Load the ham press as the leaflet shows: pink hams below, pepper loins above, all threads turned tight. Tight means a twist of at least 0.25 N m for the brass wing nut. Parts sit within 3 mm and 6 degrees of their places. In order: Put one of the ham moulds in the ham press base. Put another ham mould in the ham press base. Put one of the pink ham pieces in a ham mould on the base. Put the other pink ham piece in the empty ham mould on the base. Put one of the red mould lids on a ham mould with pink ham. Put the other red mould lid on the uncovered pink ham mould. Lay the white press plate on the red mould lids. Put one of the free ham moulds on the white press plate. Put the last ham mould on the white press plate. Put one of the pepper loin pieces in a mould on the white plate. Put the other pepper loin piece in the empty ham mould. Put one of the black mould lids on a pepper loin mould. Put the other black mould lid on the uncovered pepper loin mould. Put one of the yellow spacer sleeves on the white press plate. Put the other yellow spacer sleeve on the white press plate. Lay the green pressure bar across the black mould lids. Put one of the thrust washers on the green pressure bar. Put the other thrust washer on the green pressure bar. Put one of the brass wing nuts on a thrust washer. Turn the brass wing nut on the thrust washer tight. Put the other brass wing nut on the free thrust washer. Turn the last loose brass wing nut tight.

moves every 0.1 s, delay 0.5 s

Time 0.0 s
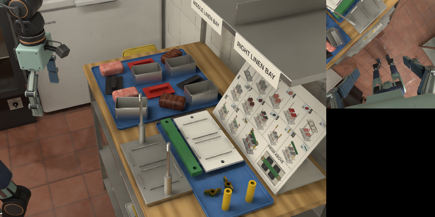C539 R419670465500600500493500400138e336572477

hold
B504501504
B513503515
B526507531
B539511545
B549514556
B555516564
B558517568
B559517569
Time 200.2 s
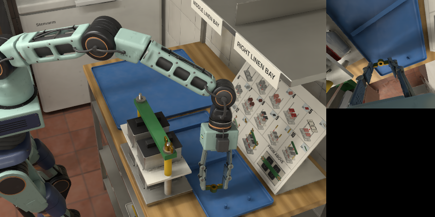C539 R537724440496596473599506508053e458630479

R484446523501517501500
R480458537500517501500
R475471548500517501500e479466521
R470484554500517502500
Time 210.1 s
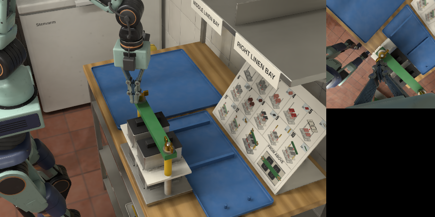C539 R475687492500600500599500488000e398574501

R526501478500494500500e520508487
R513500470500494499500
R500500466500494499500
R483500473500494499500
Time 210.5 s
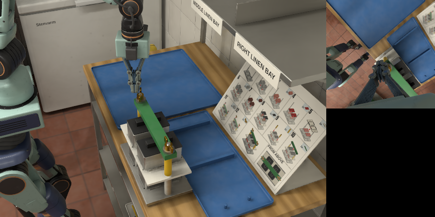C539 R480687504499600500600501497000e405576501

R471500486500494500500
R467500501499494500500
R470500513500493500500
R480500525500493500500
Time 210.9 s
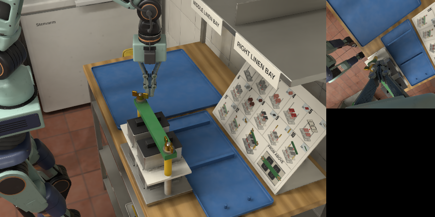C539 R488687494499600500600501507000e410578496

R492500533500494501500
R510500530500494501500
R525500521500494500500
R533501508500494500500
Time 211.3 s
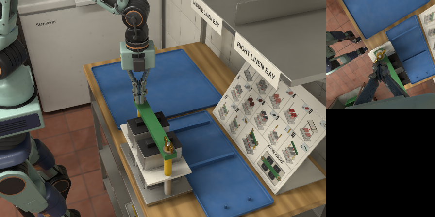C539 R477687490500600500599500516000e400574498

R532501498501494500500
R520501495501496500500
R504500498
R488499504
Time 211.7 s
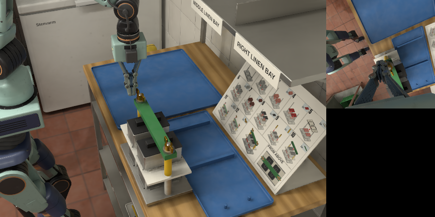C539 R476687502499600500597501525000e402575500

R478499508
R482500506
R493500502500500500540
R500500500500500500540
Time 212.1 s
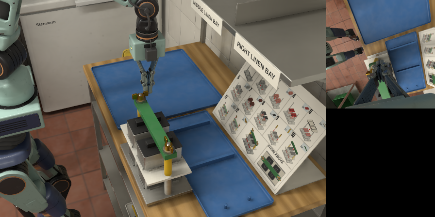C539 R487688502499600500595501532000e409578498

R501500500500500500540
R500500500500500500540
R500500500500500500540
R500500500500500500529
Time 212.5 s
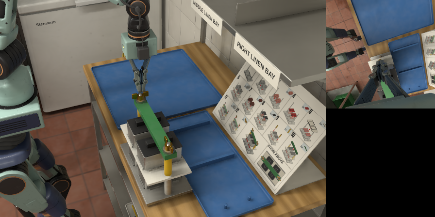C539 R480687504500600500595500532000e404575500

hold
hold
hold
hold
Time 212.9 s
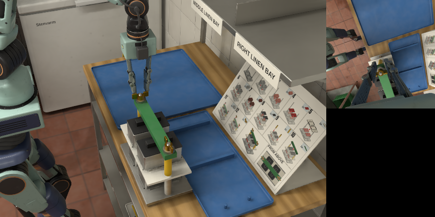C539 R480687504500600500595500532043e403575500

R500499490
R501499480
R501499480
R501499486
R500500493
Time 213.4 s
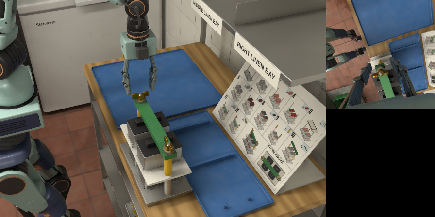C539 R480687504500600500595500532065e403575500

hold
hold
R500499500500499500481
hold
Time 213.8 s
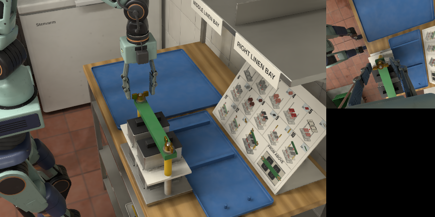C539 R481687497500600501595500532065e403576498

R500500500
hold
hold
hold
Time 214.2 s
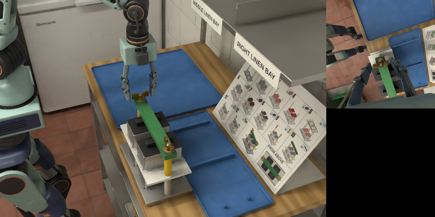C539 R481687496500600500594500533062e403576498

R500501500500504501500
R500501500499521501500
R500501500499538501500
R500501500499546501500
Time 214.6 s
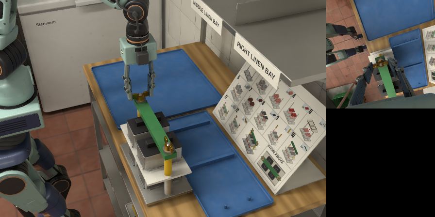C539 R481687496500600500594500533052e403576498

R500501500500548501500
R500501500500549501500
R499501500500547501500
R499501500500540501500
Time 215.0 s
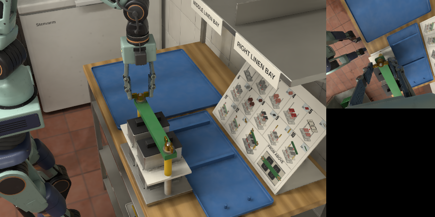C539 R481687496500600500600500504052e404576499

R499501500500534501500
R499501500500531501500
R498501501500528501500
R498501501500517501500
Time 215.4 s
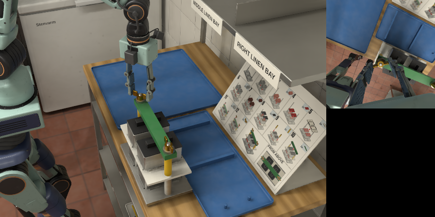C539 R481687496500600500577500437052e404576500

hold
R498501501500502500500
hold
hold
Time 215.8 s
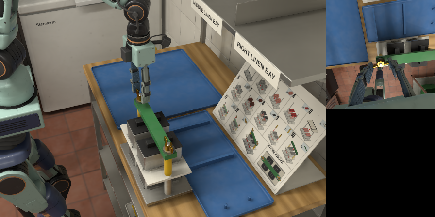C539 R481687496500600500541500409052e404576501

R500500500500500500500
hold
hold
hold
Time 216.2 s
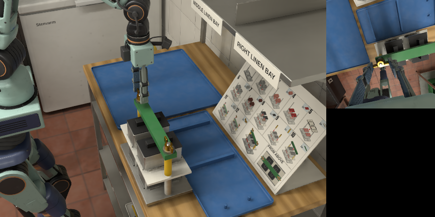C539 R481687496500600500536500407052e404575501

R500500500500500500511
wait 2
R500500500
R500499500
R499493501500501501500
R499484500
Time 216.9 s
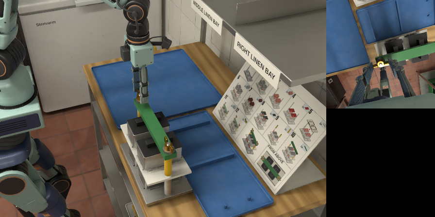C539 R481687496500600500536500407063e404576501

R502472494
R506461487
R510459478
R512464470
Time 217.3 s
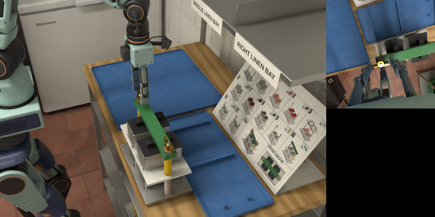C539 R481686496500600500535501406064e403575502

R513469466
R513473466
R510480474
R506488483499500500526
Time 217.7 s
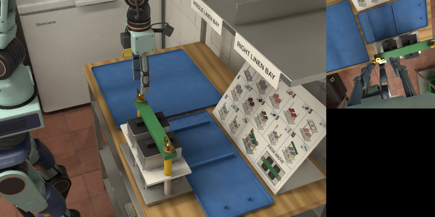C539 R483670491500600500535500406064e400575501

R503495492
R501499498
R501500500500500500500
R500500500
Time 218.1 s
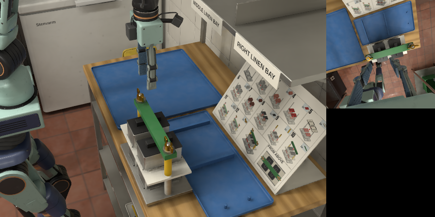C539 R488659477499600501535501406064e405576498

hold
hold
hold
hold
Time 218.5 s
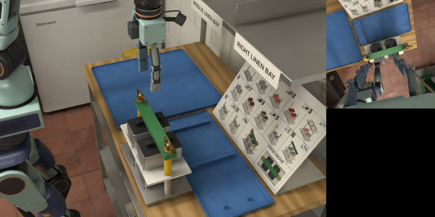C539 R489657475499600500535500406090e406576497

hold
hold
hold
hold
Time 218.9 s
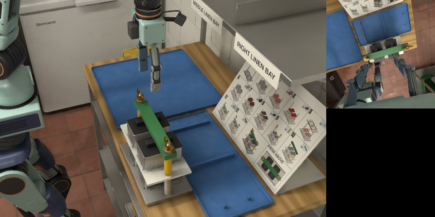C539 R489657475499600500535500406090e406576497

hold
hold
hold
hold
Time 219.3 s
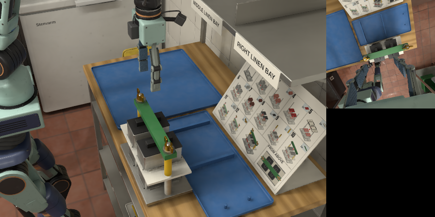C539 R489657475499600500535500406090e406576497

done
